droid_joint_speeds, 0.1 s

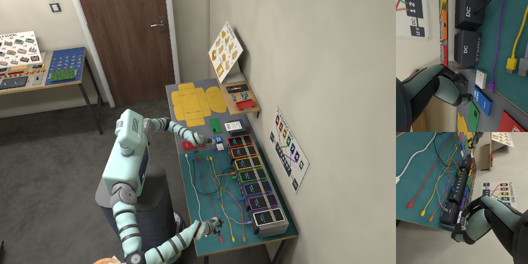R joints 53 81 -48 110 99 -44 -38, 531 -266 225, 56 -11 -82, 20 98 0, 11, tips 15 23 91, 14 56 92, 6 37 63. L joints 13 50 -18 122 38 -111 60, 434 397 103, -1 60 -80, -100 -5 -2, 12, tips 13 -22 104, 13 -56 105, 5 -37 62. Torso joints 280. Base. Camera 523 -867 1635, -9 66 -75, 99 10 -3

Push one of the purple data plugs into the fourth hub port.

[0.00, 0.00, 0.00, 0.00, 0.00, 0.00, 0.00, 0.87, 0.000, 0.000, 0.000, 0.000, 0.000, 0.000, 0.000, 0.000, 0.000, 0.00, -0.06, 0.00, -0.04, -0.09, -0.10, 0.07, 0.86, 0.000, 0.000, 0.000, 0.000, 0.000, 0.000, 0.000, 0.000, 0.000, -0.001, 0.000, 0.000, 0.00]
